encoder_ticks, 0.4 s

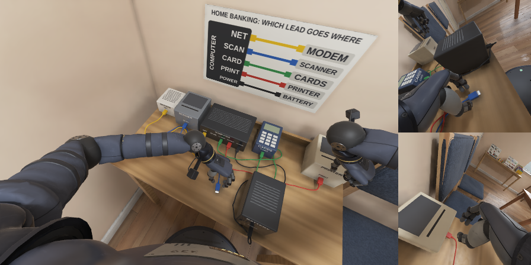R joints 79 67 -104 116 -122 104 -13, 411 -419 153, 15 -6 -99, -37 -93 0, 24, tips 15 27 124, 24 67 126, 6 66 125, -10 40 66, -21 39 60. L joints 47 26 -83 98 -105 53 151, 359 -31 37, -14 1 -99, 6 100 1, 29, tips 15 -25 124, 24 -68 126, 6 -69 126, -10 -40 66, -21 -39 59. Torso joints 744. Base. Head 9 54. Camera 122 11 685, 58 9 -81, 15 -99 0
2952,2811,859,3366,654,3233,1905,24,15,27,124,24,67,126,6,66,125,-10,40,66,-21,39,60,2586,2348,1106,3158,859,2650,3761,29,15,-25,124,24,-68,126,6,-69,126,-10,-40,66,-21,-39,59,744,0,0,2048,2146,2667

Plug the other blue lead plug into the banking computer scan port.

2952,2811,859,3366,654,3233,1906,24,15,27,124,24,67,126,6,66,125,-10,40,66,-21,39,60,2562,2347,1096,3144,842,2628,3749,29,15,-25,124,24,-69,125,6,-69,126,-10,-40,66,-21,-39,60,744,0,0,2048,2145,2667
